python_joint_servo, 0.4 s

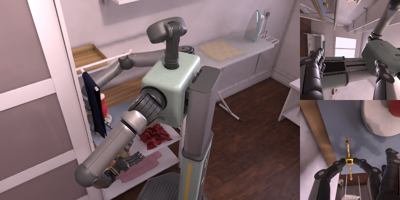R joints 80 -5 -114 56 -64 14 -82, 528 58 783, -14 9 -99, -55 -83 0, 14, tips 0 -18 145, 23 90 138, 0 13 147, -23 89 140. L joints 40 57 -114 92 0 81 -156, 195 140 865, -32 -90 30, 19 26 95, 126, tips 0 76 145, 23 -74 147, 0 -74 147, -23 -74 147. Torso joints 767. Base. Camera -319 948 2004, 35 -69 -63, -90 -44 -2
right.servo_j([1.393, -0.092, -1.996, 0.973, -1.111, 0.242, -1.433])
right.gripper.move(0.014)
right.move_thumb(0.000, -0.018, 0.145)
right.move_index(0.023, 0.090, 0.138)
right.move_middle(0.000, 0.013, 0.147)
right.move_ring(-0.023, 0.089, 0.140)
left.servo_j([0.692, 0.989, -1.987, 1.597, -0.006, 1.405, -2.715])
left.gripper.move(0.126)
left.move_thumb(0.000, 0.076, 0.145)
left.move_index(0.023, -0.074, 0.147)
left.move_middle(0.000, -0.074, 0.147)
left.move_ring(-0.023, -0.074, 0.147)
torso.move(0.767)
base.move(0.000, 0.000, 0.000)

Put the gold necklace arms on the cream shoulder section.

right.servo_j([1.402, -0.045, -1.970, 1.109, -1.105, 0.147, -1.363])
right.gripper.move(0.000)
right.move_thumb(0.000, -0.011, 0.143)
right.move_index(0.023, 0.080, 0.144)
right.move_middle(0.000, 0.004, 0.143)
right.move_ring(-0.023, 0.084, 0.143)
left.servo_j([0.692, 0.989, -1.987, 1.598, -0.006, 1.404, -2.716])
